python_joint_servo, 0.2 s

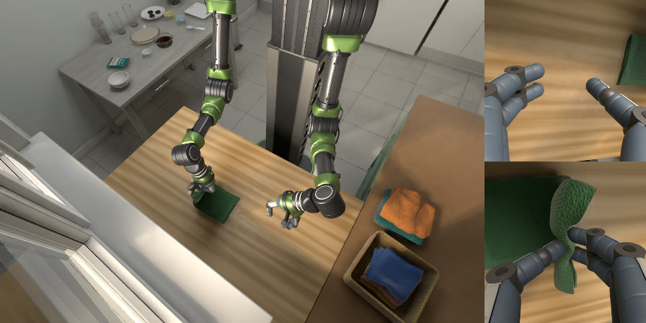R joints -18 21 80 26 -92 105, 572 -39 900, 5 -22 -97, 8 -97 22, 1, tips 0 -7 142, 12 10 145, -12 11 145. L joints 26 10 99 58 -109 86, 535 295 967, 22 -22 -95, 8 -97 24, 44, tips 0 31 145, 12 -30 146, -12 -30 147. Torso joints 707. Base. Camera 820 407 1833, -40 -35 -85, -57 82 -7
right.servo_j([-0.322, 0.359, 1.388, 0.455, -1.600, 1.840])
right.gripper.move(0.001)
right.move_thumb(0.000, -0.007, 0.142)
right.move_index(0.012, 0.010, 0.145)
right.move_middle(-0.012, 0.011, 0.145)
left.servo_j([0.447, 0.180, 1.724, 1.020, -1.897, 1.507])
left.gripper.move(0.044)
left.move_thumb(0.000, 0.031, 0.145)
left.move_index(0.012, -0.030, 0.146)
left.move_middle(-0.012, -0.030, 0.147)
torso.move(0.707)
base.move(0.000, 0.000, 0.000)

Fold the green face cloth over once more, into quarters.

right.servo_j([-0.389, 0.380, 1.356, 0.391, -1.571, 1.885])
right.gripper.move(0.000)
right.move_thumb(0.000, 0.006, 0.136)
right.move_index(0.012, -0.003, 0.139)
right.move_middle(-0.012, -0.003, 0.139)
